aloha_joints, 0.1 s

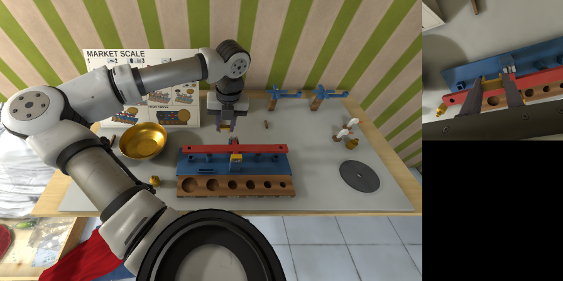R joints -57 103 80 123 75 91 -64, 631 -45 160, 0 1 -100, -5 -100 -1, 33. Torso joints 651. Base. Head 0 52. Camera 245 0 586, 61 0 -79, 0 -100 0
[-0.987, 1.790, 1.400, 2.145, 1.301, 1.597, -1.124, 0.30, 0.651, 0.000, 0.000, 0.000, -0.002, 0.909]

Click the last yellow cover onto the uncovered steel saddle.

[-0.917, 1.791, 1.421, 2.153, 1.308, 1.570, -1.251, 0.00, 0.651, 0.000, 0.000, 0.000, -0.003, 0.909]
